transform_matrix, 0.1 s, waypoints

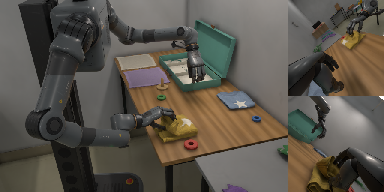R 364 -98 50, 67 23 -71, 66 24 71, 44, tips 17 17 124, 26 77 125, 6 77 125, -15 75 122. L 522 182 126, 0 0 -100, -23 97 -1, 44, tips 17 -17 123, 26 -77 125, 6 -77 125, -15 -77 121. Base. Camera 298 -1072 725, -2 88 -48, 100 0 -5
right matrix: -0.329 0.665 0.671 0.364 0.944 0.241 0.225 -0.098 -0.012 0.707 -0.707 0.050; gripper: 0.044; thumb: 0.017 0.017 0.124; index: 0.026 0.077 0.125; middle: 0.006 0.077 0.125; ring: -0.015 0.075 0.122
left matrix: -0.973 -0.232 0.002 0.522 -0.232 0.973 -0.005 0.182 -0.001 -0.005 -1.000 0.126; gripper: 0.044; thumb: 0.017 -0.017 0.123; index: 0.026 -0.077 0.125; middle: 0.006 -0.077 0.125; ring: -0.015 -0.077 0.121
base: 0.000 0.000 0.000

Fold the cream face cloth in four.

right matrix: -0.328 0.669 0.667 0.360 0.945 0.236 0.228 -0.098 -0.005 0.704 -0.710 0.054; gripper: 0.047; thumb: 0.017 0.015 0.124; index: 0.027 0.079 0.125; middle: 0.006 0.078 0.125; ring: -0.015 0.078 0.121
left matrix: -0.973 -0.232 -0.001 0.522 -0.232 0.973 0.000 0.182 0.001 0.000 -1.000 0.126; thumb: 0.017 -0.016 0.124; ring: -0.015 -0.077 0.120
